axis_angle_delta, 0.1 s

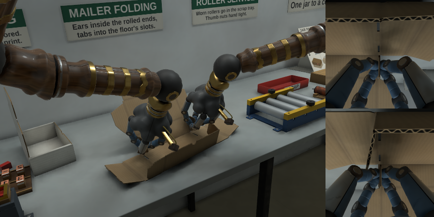R 663 -135 850, 55 9 -83, 47 79 39, 3, tips 0 -11 176, 11 1 177, 0 11 176, -11 -1 176. L 626 93 852, 55 9 -83, -70 60 -39, 3, tips 0 11 176, 10 -2 176, 0 -12 177, -10 0 176. Base. Camera -94 362 1283, 83 -41 -38, -47 -88 -8

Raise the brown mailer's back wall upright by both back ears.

right position: -0.5 -0.1 -2.1; rotation: -0.31 0.95 0.01 1.2; gripper: 0.0; thumb: 0.0 1.4 -0.9; index: -2.5 -0.1 -1.7; middle: 0.0 -2.5 -1.7; ring: 2.3 0.1 -1.6
left position: -0.5 0.0 -2.3; rotation: 0.03 1.00 0.06 1.4; gripper: 0.0; thumb: 0.0 -1.4 -1.0; index: -2.5 0.2 -1.8; middle: 0.0 2.6 -1.8; ring: 2.5 0.0 -1.8
base: 0.0 0.0 0.0
